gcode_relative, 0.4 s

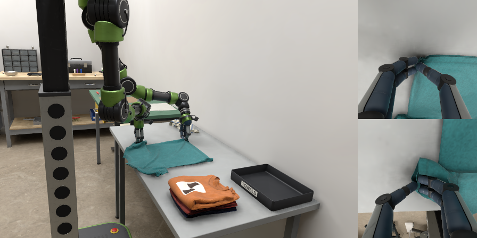R 298 154 816, 0 3 -100, 1 -100 -3, 1, tips 0 -8 141, 12 10 144, -12 10 144. L 576 96 826, 0 -5 -100, 0 -100 5, 0, tips 0 5 143, 12 -8 145, -12 -7 145. Base. Camera -103 -1293 1372, 40 88 -27, 92 -40 5

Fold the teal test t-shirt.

T1 G91 G1 X0.4 Y-2.2 Z0.1 A0.0 B0.0 C0.0 S0.2
T1 M100 (thumb) 0.0 3.5 -0.6
T1 M100 (index) 0.0 -2.8 -1.1
T1 M100 (middle) 0.0 -4.2 -1.0
